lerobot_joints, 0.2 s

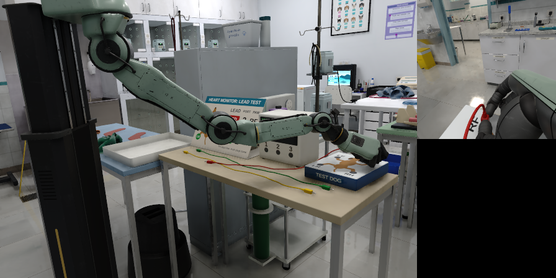R joints -12 45 49 -12 -42 70, 925 184 64, 42 50 -76, 78 -63 2, 1, tips 24 41 129, 25 68 131, 8 54 75, -14 52 67. Torso joints 635. Base. Camera 447 -919 436, -10 97 -24, 99 9 -6
{"j1.pos": -11.8, "j2.pos": 45.4, "j3.pos": 49.1, "j4.pos": -12.3, "j5.pos": -42.1, "j6.pos": 69.7, "grip.pos": 1, "thumb_x.pos": 23.8, "thumb_y.pos": 41.4, "thumb_z.pos": 128.6, "index_x.pos": 25.2, "index_y.pos": 68.1, "index_z.pos": 130.7, "middle_x.pos": 8.3, "middle_y.pos": 54.2, "middle_z.pos": 75.4, "ring_x.pos": -14.2, "ring_y.pos": 52.3, "ring_z.pos": 67.1, "t1.pos": 634.6, "forward.pos": 0.0, "left.pos": 0.0, "turn_left.pos": 0.0}

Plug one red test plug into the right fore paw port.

{"j1.pos": -11.9, "j2.pos": 46.0, "j3.pos": 46.4, "j4.pos": -12.9, "j5.pos": -40.4, "j6.pos": 70.5, "grip.pos": 0, "thumb_x.pos": 26.0, "thumb_y.pos": 60.6, "thumb_z.pos": 118.5, "index_x.pos": 28.5, "index_y.pos": 50.0, "index_z.pos": 118.7, "middle_x.pos": 8.3, "middle_y.pos": 54.2, "middle_z.pos": 75.5, "ring_x.pos": -14.2, "ring_y.pos": 52.3, "ring_z.pos": 67.2, "t1.pos": 634.1, "forward.pos": 0.0, "left.pos": 0.0, "turn_left.pos": 0.0}
